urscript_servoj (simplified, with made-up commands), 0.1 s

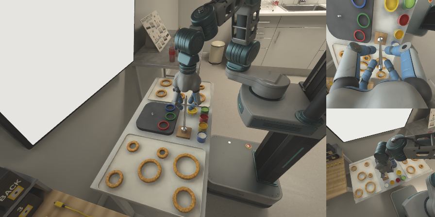R joints 25 -80 14 106 0 60 -91, 422 225 206, 0 0 -100, -82 57 0, 38, tips 0 -29 157, 28 0 156, 0 28 156, -28 0 156. Torso joints 581. Base. Camera 351 716 632, 25 -69 -67, -96 -29 -6
servoj([0.4433, -1.3941, 0.2462, 1.8449, 0.0036, 1.0525, -1.5839])
rq_move(194)
set_thumb([0.000, -0.029, 0.157])
set_index([0.028, 0.000, 0.156])
set_middle([0.000, 0.028, 0.156])
set_ring([-0.028, 0.000, 0.156])
set_torso([0.581])
set_base([0.000, 0.000, 0.0000])

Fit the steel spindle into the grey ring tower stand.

servoj([0.4489, -1.4006, 0.2658, 1.8700, 0.0037, 1.0030, -1.5825])
rq_move(204)
set_thumb([0.000, -0.026, 0.158])
set_index([0.026, 0.000, 0.157])
set_middle([0.000, 0.026, 0.157])
set_ring([-0.026, 0.000, 0.157])
set_base([0.000, 0.000, -0.0006])
